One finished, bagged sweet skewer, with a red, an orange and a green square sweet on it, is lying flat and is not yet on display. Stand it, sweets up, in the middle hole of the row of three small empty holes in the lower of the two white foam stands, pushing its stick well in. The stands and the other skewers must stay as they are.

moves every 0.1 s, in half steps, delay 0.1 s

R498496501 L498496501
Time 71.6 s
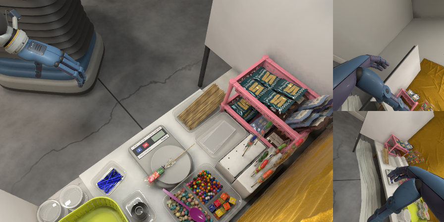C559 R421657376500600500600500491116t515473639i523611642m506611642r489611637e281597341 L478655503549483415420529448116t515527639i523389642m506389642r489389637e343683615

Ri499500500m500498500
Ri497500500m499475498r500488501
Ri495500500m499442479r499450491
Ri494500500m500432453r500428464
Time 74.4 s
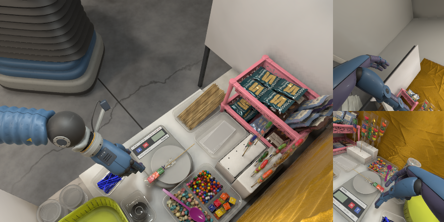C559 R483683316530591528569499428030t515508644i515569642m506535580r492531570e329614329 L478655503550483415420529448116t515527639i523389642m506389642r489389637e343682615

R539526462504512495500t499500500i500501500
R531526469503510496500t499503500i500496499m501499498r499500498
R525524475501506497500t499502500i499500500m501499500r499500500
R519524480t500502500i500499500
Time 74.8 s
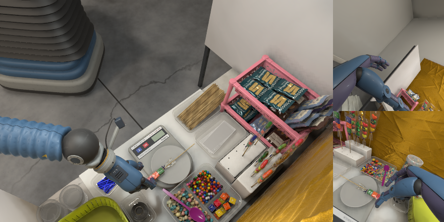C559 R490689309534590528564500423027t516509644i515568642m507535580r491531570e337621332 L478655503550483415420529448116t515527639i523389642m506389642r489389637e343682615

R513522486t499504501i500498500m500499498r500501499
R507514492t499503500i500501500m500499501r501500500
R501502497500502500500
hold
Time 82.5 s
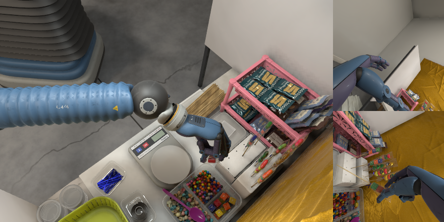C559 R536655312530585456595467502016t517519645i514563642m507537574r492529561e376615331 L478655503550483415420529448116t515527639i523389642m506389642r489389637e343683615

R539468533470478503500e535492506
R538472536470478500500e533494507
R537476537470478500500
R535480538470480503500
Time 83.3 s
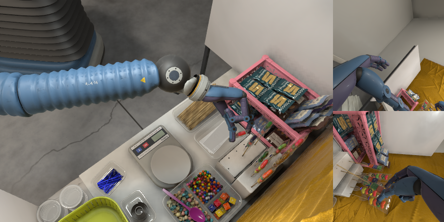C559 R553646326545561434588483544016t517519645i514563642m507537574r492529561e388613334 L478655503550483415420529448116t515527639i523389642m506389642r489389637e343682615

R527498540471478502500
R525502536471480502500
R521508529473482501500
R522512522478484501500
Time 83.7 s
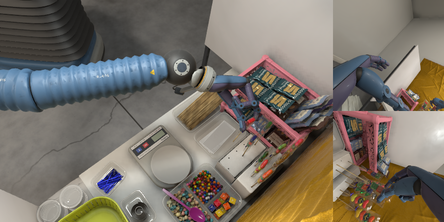C559 R558646333553549430581494558016t517519645i514563642m507537574r492529561e392613335 L478655503550483415420529448116t515527639i523389642m506389642r489389637e343683615

R518520508487490501500
R515522498494496501500
R507514496
hold
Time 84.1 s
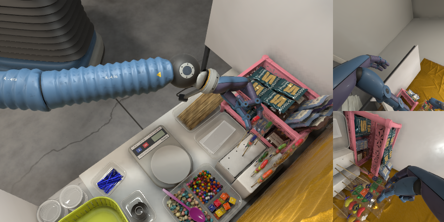C559 R563651334558541429577502564016t517519645i514563642m507537574r492529561e395615338 L478655503550483415420529448116t515527639i523389642m506389642r489389637e343683615

hold
hold
R498498497
R497502495
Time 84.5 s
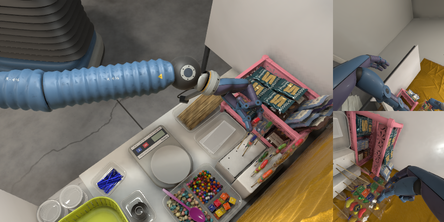C559 R563651334558541430577502564016t517519645i514563642m507537574r492529561e395615338 L478655503550483415420529448116t515527639i523389642m506389642r489389637e343682615

R496502497
R498502501
R498500501
R498500501
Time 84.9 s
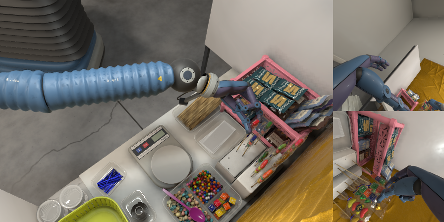C559 R563653334558541430577502564016t517519645i514563642m507537574r492529561e395615338 L478655503550483415420529448116t515527639i523389642m506389642r489389637e343682615

hold
hold
hold
R501498502
R501500502
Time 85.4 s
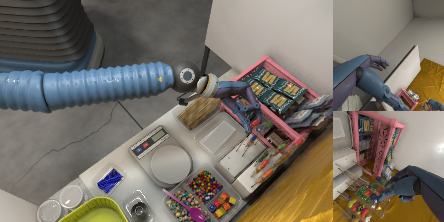C559 R563653334558541430577502564016t517519645i514563642m507537574r492529561e395616338 L478655503549483415420529448116t515527639i523389642m506389642r489389637e343683615

R500500500
R498500501
R498500501
R499500503
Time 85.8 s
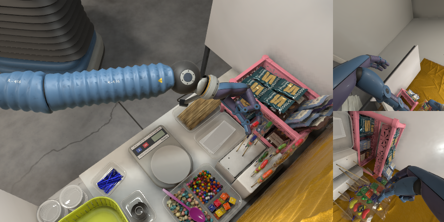C559 R563654333558541430577502564016t517519645i514563642m507537574r492529561e395616338 L478655503550483415420529448116t515527639i523389642m506389642r489389637e343682615

hold
hold
hold
R497498502499500498500
R496500505
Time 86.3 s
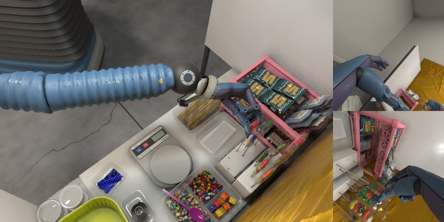C559 R563655334558541429577502564016t516519645i514563642m507537574r492529561e395617339 L478655503550483415420529448116t515527639i523389642m506389642r489389637e343682615

R497504504
R498504501
R498502501
hold
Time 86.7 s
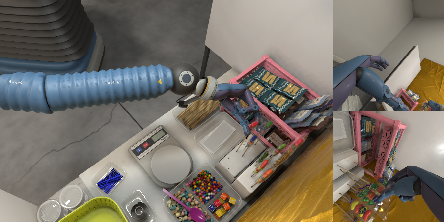C559 R563656334558541429577502564016t516519645i514563642m507537574r492529561e395618339 L478655503550483415420529448116t515527639i523389642m506389642r489389637e343682615

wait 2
R500500500
R500502500
R498504501
R498504501
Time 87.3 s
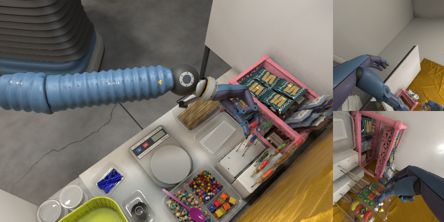C559 R563657334558541429577502564016t516519645i514563642m507537574r492529561e395618339 L478655503550483415420529448116t515527639i523389642m506389642r489389637e343683615

hold
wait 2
R498500501
R497502499
R497504499
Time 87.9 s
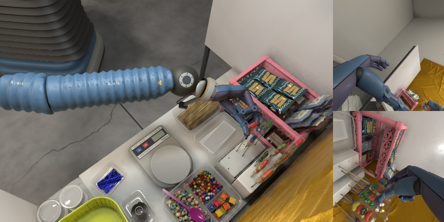C559 R563657334558541429577502564016t516519645i514563642m507537574r492529561e395619340 L478655503550483415420529448116t515527639i523389642m506389642r489389637e343683615

R498504501
R498504501
R497504499
R497504499
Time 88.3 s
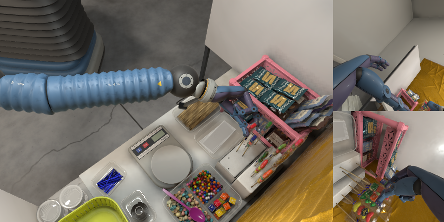C559 R563658334558541429577502564016t516519645i514563642m507537574r492529561e395620340 L478655503550483415420529448116t515527639i523389642m506389642r489389637e343683615

hold
hold
R500502500
R501504502
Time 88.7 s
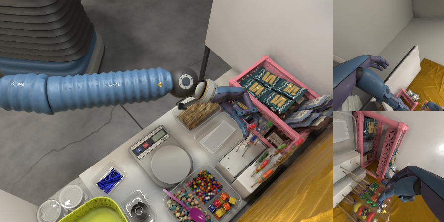C559 R563659334558540429577502564016t516519645i514563642m507537574r492529561e395620340 L478655503550483415420529448116t515527639i523389642m506389642r489389637e343683615

R499506503498500501500
R498506501
hold
hold
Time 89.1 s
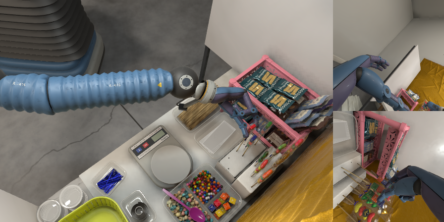C559 R563660334558540429577502564016t516519645i514563642m507537574r492529561e395621341 L478655503549483415420529448116t515527639i523389642m506389642r489389637e343683615

hold
R498502501
R498504501
R498506501
R498506501
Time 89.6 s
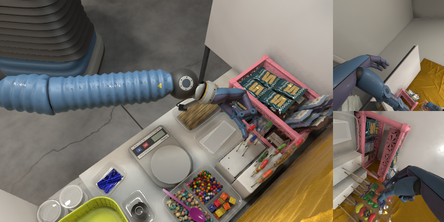C559 R563661334558540429577502564016t516519645i514563642m507537574r492529561e395621341 L478655503550483415420529448116t515527639i523389642m506389642r489389637e343683615

R498506501
R498504501
R498502501
hold
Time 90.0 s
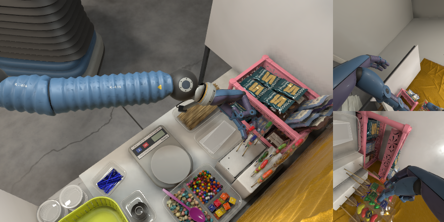C559 R563663334558540429577502564016t516519645i514563642m507537574r492529561e395622341 L478655503550483415420529448116t515527639i523389642m506389642r489389637e343683615

hold
R498500501
R498504501
hold
hold
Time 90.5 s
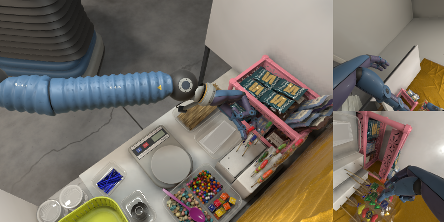C559 R563663334558540429577502564016t516519645i514563642m507537574r492529561e395622342 L478655503549483415420529448116t515527639i523389642m506389642r489389637e343683615

Rt501521500i503479493
Rt500507500i501493498
Rt500499500i500501500m500500499
Rm500500499
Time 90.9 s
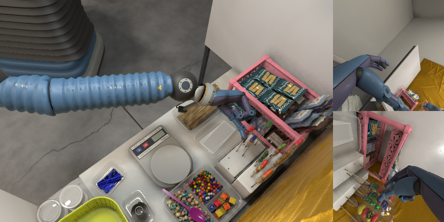C559 R563663334558540429577502564018t516518645i514564642m507537574r492529561e395622342 L478655503549483415420529448116t515527639i523389642m506389642r489389637e343683615

R500498500t500499500m500500499
R500492500i500501500m501500500
Rt499497500i500503500m501500500 L498496501
Rt499495500i501505500m500499501r500501503
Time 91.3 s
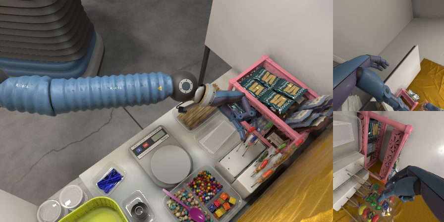C559 R563664334558540429577502564020t517517645i514566642m507538574r492529561e395622342 L478655503550483415420529448116t515527639i523389642m506389642r489389637e343683615

Rm500499502r500501505
Rm500500502r500501506
Rm500500502r500502505
Rm500500502r500502504
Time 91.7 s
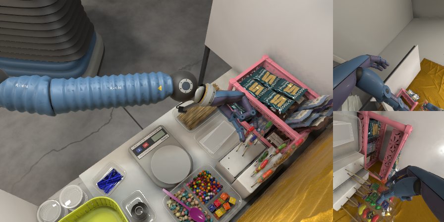C559 R563664334558540429577502564026t516512645i515570642m507537576r492530567e395622342 L478655503550483415420529448116t515527639i523389642m506389642r489389637e343683615

hold
Rm500499502
R497496504r500500501
R489496513
R480494525m500499502
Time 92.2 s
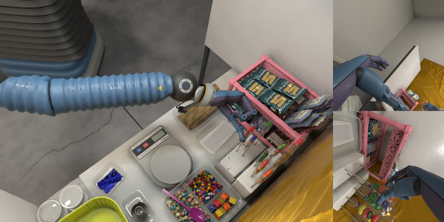C559 R563664334558540429577502564027t516512645i515571642m506536577r492532570e395622342 L478655503550483415420529448116t515527639i523389642m506389642r489389637e343683615

R468492536
R460492547
R452486557
R446480564
